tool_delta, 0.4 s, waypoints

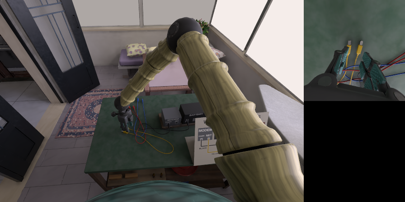R -167 796 547, 1 100 0, 37 0 93, 42. Base. Head -12 45. Camera 850, 0 71 71, 100 0 0

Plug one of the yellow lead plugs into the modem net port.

R500500509500501500500 B500500500
